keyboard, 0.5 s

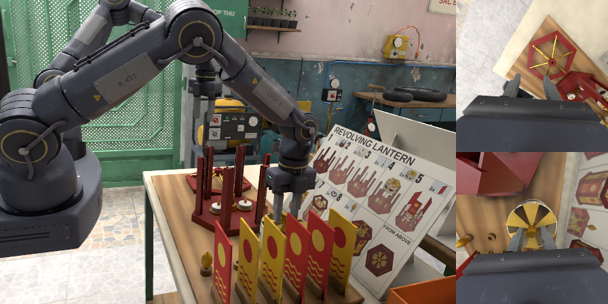R 166 396 753, 0 100 0, 92 0 39, 36. L -65 259 1159, 0 100 0, 79 0 -61, 48. Base. Camera 1251, 2 31 95, 100 -7 0

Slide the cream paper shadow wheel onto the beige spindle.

R> a1 x36
